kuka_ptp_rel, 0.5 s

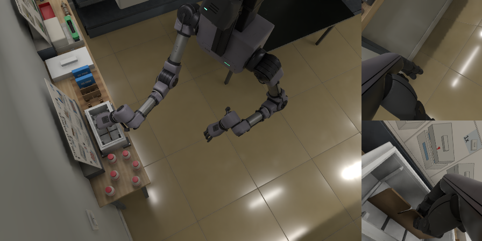R joints 35 -10 60 -47 -70 32, 650 -284 948, -9 -34 -94, 88 -46 8, 1, tips 14 36 124, 21 50 126, 5 54 125, -12 43 56, -28 40 50. L joints -24 24 128 -150 85 150, 242 204 872, -22 25 -94, -67 66 33, 96, tips 15 12 123, 26 -105 124, 5 -106 125, -16 -106 122, -40 -102 103. Torso joints 527. Base. Camera 856 296 2369, -33 -18 -93, -63 77 7

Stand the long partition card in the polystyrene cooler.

R: PTP_REL {A1 0.06, A2 0.02, A3 -0.11, A4 0.00, A5 0.05, A6 0.05}
R: GRIP(16.8)
R: SET_thumb({thumb_x 0.6, thumb_y -6.8, thumb_z 0.4})
R: SET_index({index_x 1.1, index_y 13.2, index_z 0.5})
R: SET_middle({middle_x 0.0, middle_y 6.5, middle_z 0.1})
R: SET_ring({ring_x -0.2, ring_y -0.6, ring_z 4.7})
R: SET_little({little_x 0.7, little_y -1.7, little_z 4.8})
L: PTP_REL {A1 0.06, A2 -0.05, A3 -0.02, A4 -0.02, A5 0.04, A6 -0.03}
